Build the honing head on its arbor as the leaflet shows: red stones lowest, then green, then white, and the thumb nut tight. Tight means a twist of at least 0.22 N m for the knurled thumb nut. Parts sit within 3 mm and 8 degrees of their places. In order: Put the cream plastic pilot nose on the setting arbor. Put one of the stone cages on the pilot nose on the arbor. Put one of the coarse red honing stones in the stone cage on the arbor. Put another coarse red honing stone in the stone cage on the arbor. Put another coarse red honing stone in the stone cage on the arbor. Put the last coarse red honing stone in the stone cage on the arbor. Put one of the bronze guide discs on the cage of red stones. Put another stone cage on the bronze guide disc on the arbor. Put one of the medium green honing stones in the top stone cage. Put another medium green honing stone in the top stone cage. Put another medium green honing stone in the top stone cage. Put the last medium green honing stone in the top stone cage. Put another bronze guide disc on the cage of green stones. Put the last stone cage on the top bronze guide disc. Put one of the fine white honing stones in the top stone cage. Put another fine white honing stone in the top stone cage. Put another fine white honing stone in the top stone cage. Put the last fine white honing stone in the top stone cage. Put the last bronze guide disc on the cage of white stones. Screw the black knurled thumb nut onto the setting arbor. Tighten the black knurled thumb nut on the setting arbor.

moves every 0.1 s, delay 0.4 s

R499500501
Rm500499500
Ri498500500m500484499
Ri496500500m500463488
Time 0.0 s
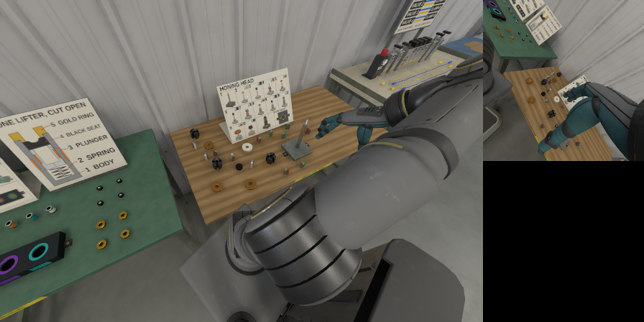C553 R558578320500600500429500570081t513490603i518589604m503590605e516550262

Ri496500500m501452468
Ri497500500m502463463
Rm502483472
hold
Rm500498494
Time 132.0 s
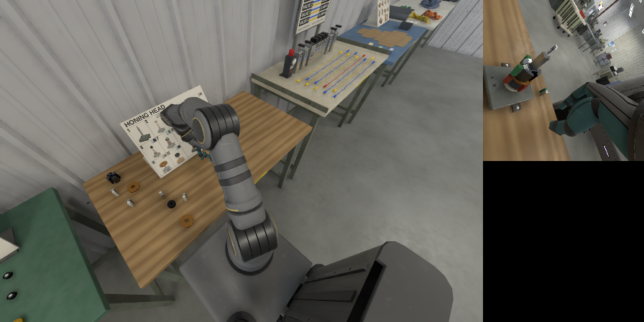C553 R465649365497599485596499471017t513519605i513560606m505537562e487568325

R496505507502497499500
R491511515506494499500
R483522529511489498500
R477531541516485498500
R472538550519481498500
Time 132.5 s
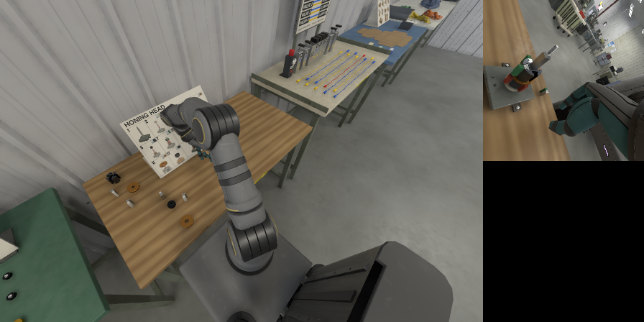C553 R465649365497599485596499471017t513519605i513560606m505537562e487568325

R470541554521479499500
R472542551520481500500
R477540544517484501500
R485533531512489501500
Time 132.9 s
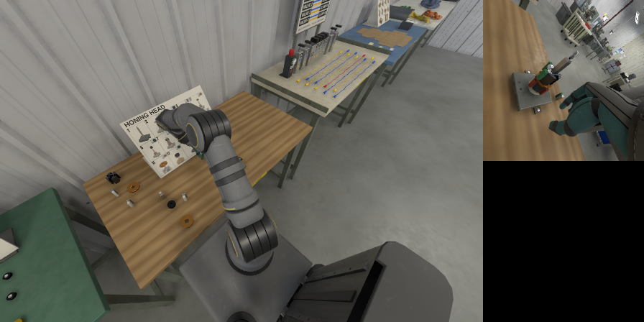C553 R459657376501600498599499483017t513519605i513560606m505537562e482574327

R491524519507493501500
R496514509
Re502505503
hold
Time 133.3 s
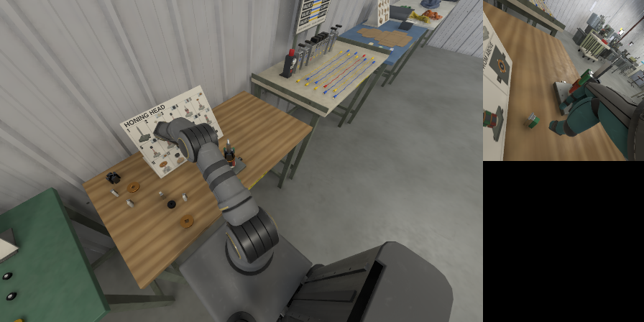C553 R451671393499598519600500504017t513519605i513560606m505537562e473587330

hold
hold
hold
hold
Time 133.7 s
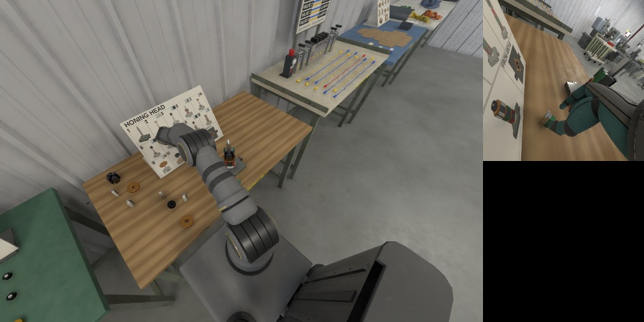C553 R449676397498597523600500509017t513519605i512560606m505537562e471593331

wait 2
R500509500501500500500t500506500i500493500
R500517500501501500500
R500521500i500493500
R500516500t500505500i501493500
R500509500t500505500i501493500
Rt500505500i501493500
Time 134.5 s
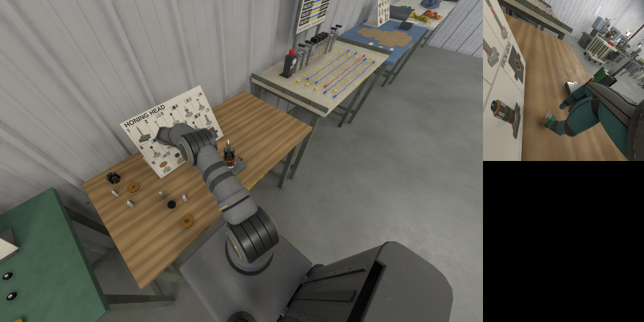C553 R449676397498597524600500509015t513520605i512559606m505537562e472594332

Rt500505500i501493499
Rt500502500i500496499
Rt500506498i501493497m500499499
Rt501509497i502491497m500500497
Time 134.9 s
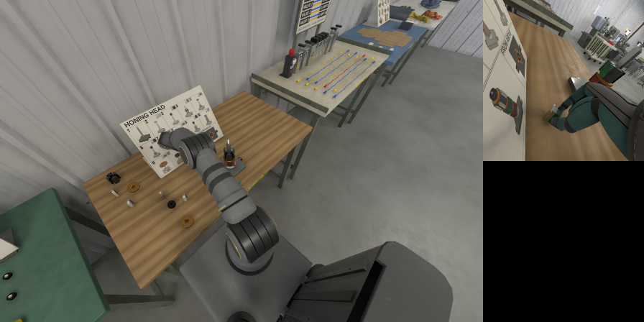C553 R449683397498597524600500508004t513527605i513550606m505537562e471598332

hold
Rt501510497i502490497
Ri501490497m500500497
Rt501509498
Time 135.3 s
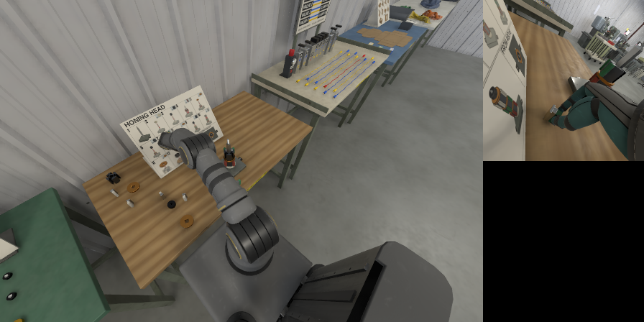C553 R449683397498597524600500508002t513528605i513547606m505537562e470598332

hold
R501499500m501500497
R501493500
R502486502500499500500
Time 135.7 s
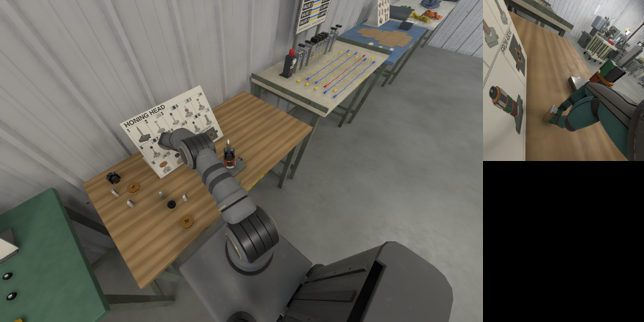C553 R449683397498597524600500508000t513529605i514547606m505537559e470598332

R507474509500494501500m500501498
R515466519500488503500
R527462533500478505500
R538462543500471506500
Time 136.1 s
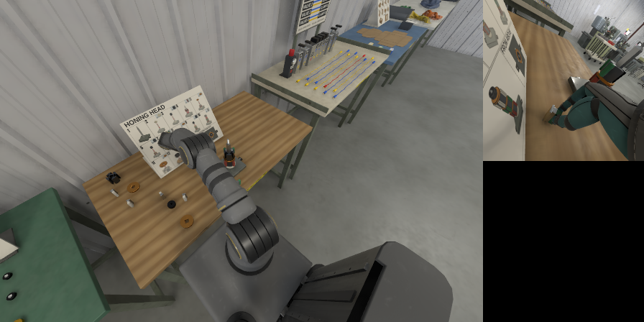C553 R449682397498597524600500508000t513529605i514547606m506537555e471598332

R550464542500469506500e550458501
R559466533500471506500
R567467516499476505500
R570468499499481504500
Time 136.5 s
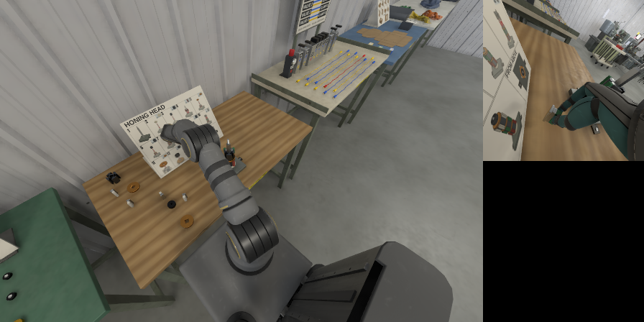C553 R453672402492597524598503520001t513529605i514547606m506538554e476588332

R569468480499484503500
R563469466499486503500
R550471452499488502500
R534475442499490502500
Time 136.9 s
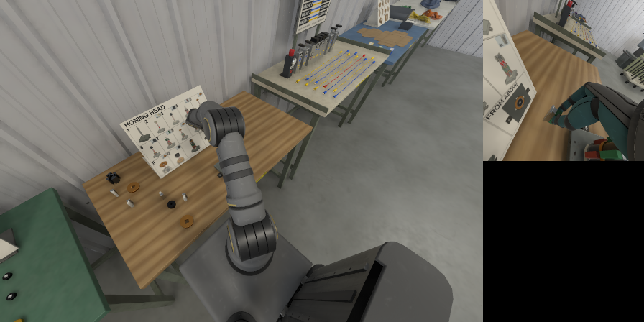C553 R471661414478596518584509553001t513529605i514547606m506538553e493573331

R515482435
R501490435
R491500448
R488508466498500500500
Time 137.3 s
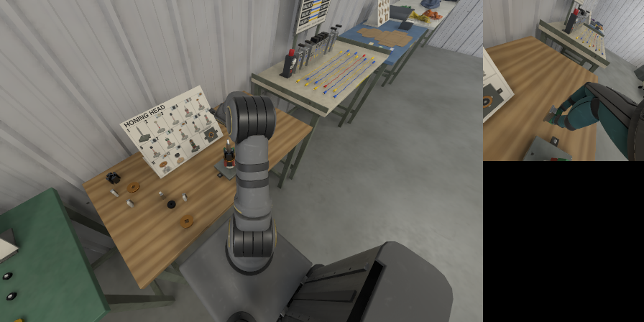C553 R493650405472595513573513567001t513529605i514547606m506538553e507558317

R490512485t502509497
R492512497
hold
hold
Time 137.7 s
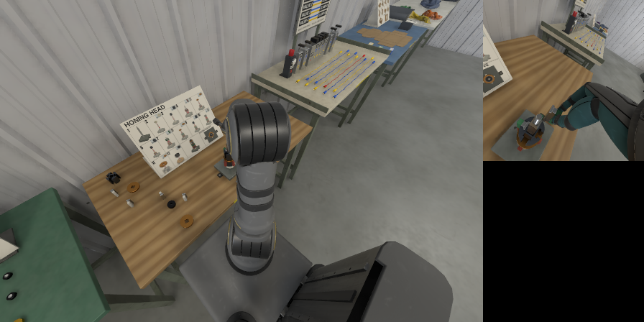C553 R496645383470595511569513571001t513529605i514547606m506538553e507549298

hold
R500500501
hold
hold
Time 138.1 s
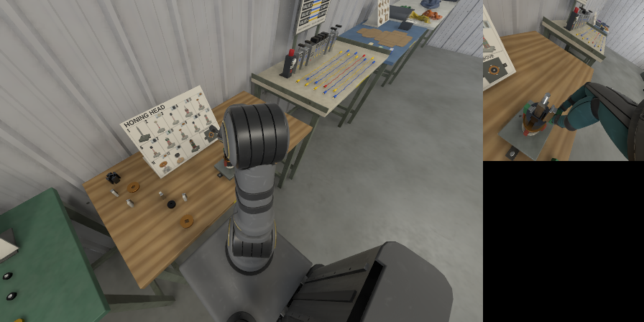C553 R493649379470595510569514571001t513529605i514547606m506538553e506549298

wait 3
R500502501
R501503502
R501504502
R501504502
R501503502
R502502503
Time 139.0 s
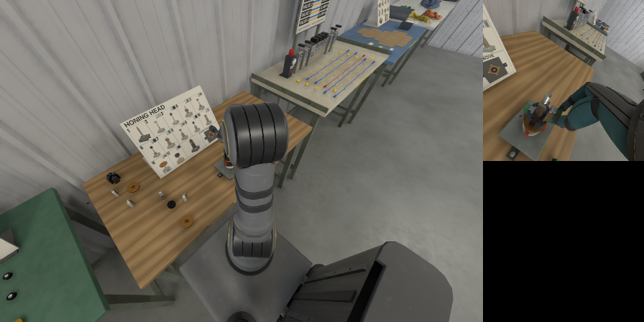C553 R493649380470595510569514571001t513529605i514547606m506538553e506549299

R501501501502501498500
R499501499505501496500
R496503496507500493500
R494503496508500492500
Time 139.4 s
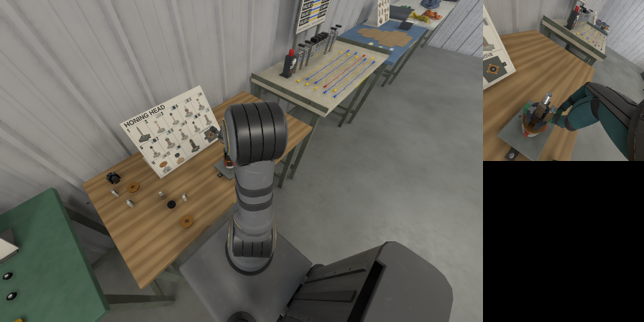C553 R494651380470595510569514571001t513529605i514547606m506538553e506549300

R495503497506500494500
hold
hold
hold
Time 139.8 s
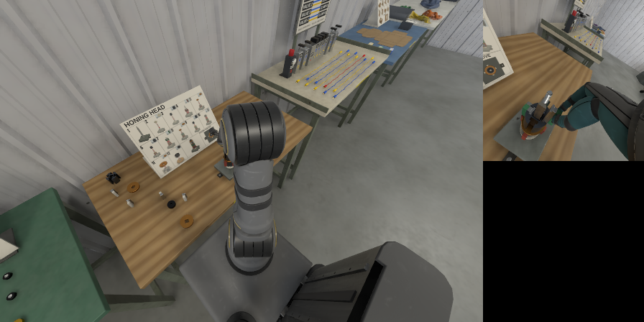C553 R494651380474595514570509571001t513529605i514547606m506538553e505549300

hold
hold
hold
hold
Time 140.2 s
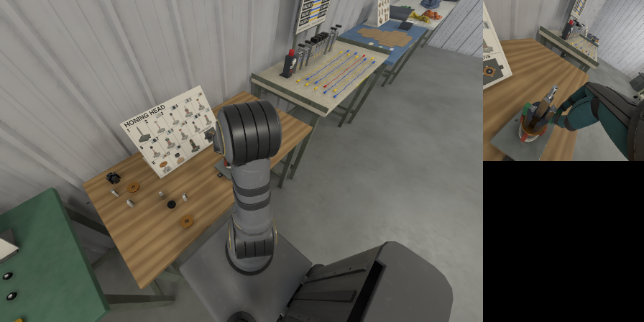C553 R493652379479596519570501571001t513529605i514547606m506538553e504550300

R499500500
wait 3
R500505500
R500511500501499499500e502504511
R499518500
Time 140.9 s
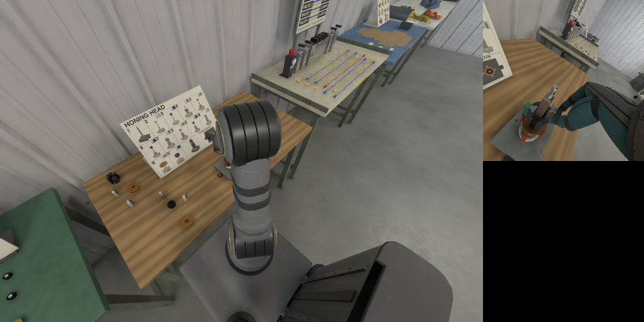C553 R493652379479596519570501571001t513529605i514547606m506538553e504550300

R499520500501499499500
R499517500
R500512500
hold
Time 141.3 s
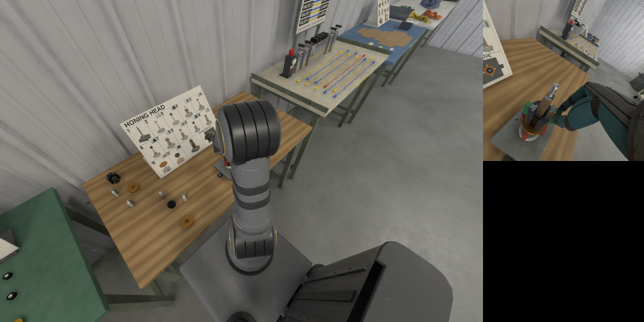C553 R493653379479596520570501571001t513529605i514547606m506538553e504550302

hold
hold
hold
R499501501500500499500t501504499i500495499
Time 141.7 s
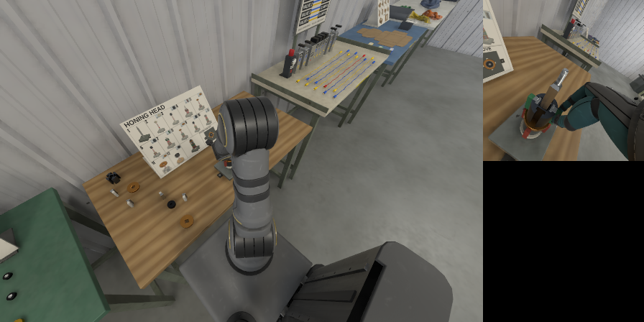C553 R492660379480596520569499572001t513529605i514547606m506538553e504552307

Rt499500500i500499500
Rt500499500i500501500
R500500500t500498500i500501500
Rt500498500i500502500
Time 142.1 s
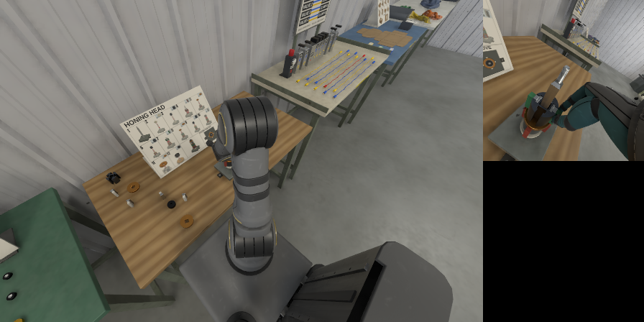C553 R493660379480596520569499572001t513529605i514547606m506538553e504552308

R500499500t500497500i500504500
R501494499t500492499i499515499m500499503
R504488497t500490500i499519497m500499506
R508475497499500501500t500494500i499513497m500499506
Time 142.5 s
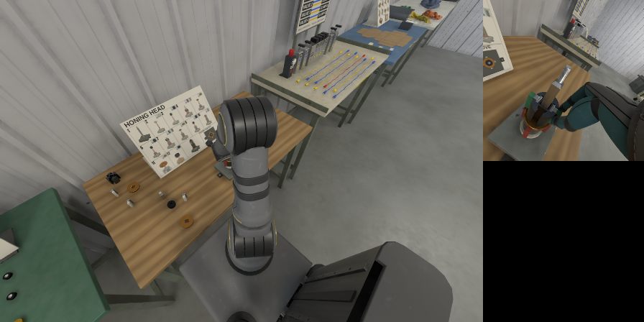C553 R492660379481596520569499572003t513527605i514547606m506538553e504553308

R511462500498500502500t500498500i500504499m500499504
R511447511497500503500i500498501m500500504
R508437522495499505500i500497501
R505431533494499506500
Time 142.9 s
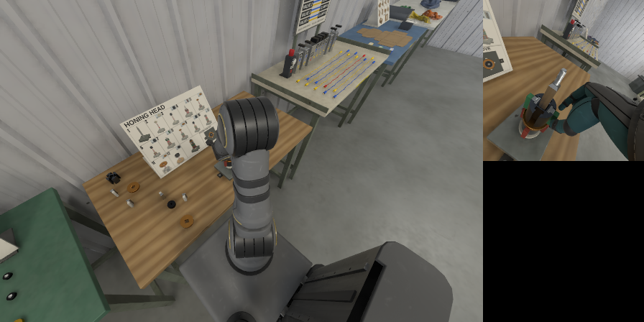C553 R493658379481596520569499572017t513519605i513560605m506537557e504552306

R502431538492497508500
R501439538492491509500
R501451534493484511500
R503468526495474513500
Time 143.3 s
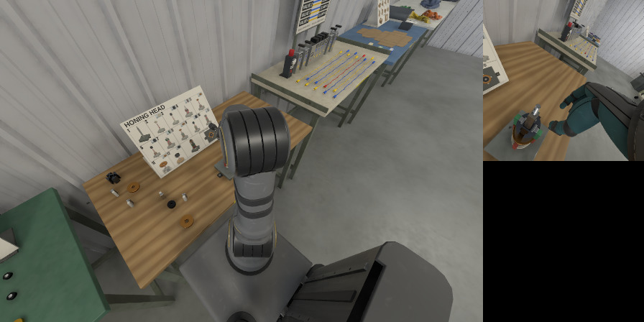C553 R497640383477596517569504572017t513519605i513560605m506537562e506548294

R506483517497466514500
R508495502502460513500
R509503488507459512500
R508515475510461512500
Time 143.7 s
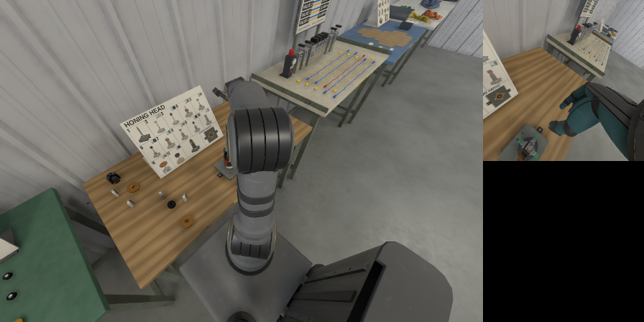C553 R497619395465594505560518578017t513519605i513560605m506537562e507548295

R508530468510465511500
R507549465508468511500
R506563465507471510500e533513519
R505572466505472510500
